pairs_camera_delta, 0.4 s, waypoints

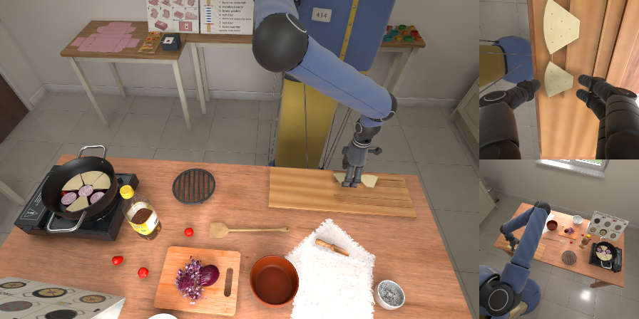R 433 59 1125, 2 65 76, -12 76 -64, 68, tips 0 -46 176, 15 44 178, -15 45 178. Base. Camera 970, -3 -64 -77

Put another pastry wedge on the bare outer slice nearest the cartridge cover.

position x=+0 y=+13 z=+14 rotation rx=+0.0 ry=+0.1 rz=+0.0 grip=+1 thumb thumb_x=+0 thumb_y=-1 thumb_z=+0 index index_x=+0 index_y=+1 index_z=+0 middle middle_x=+0 middle_y=+0 middle_z=+0
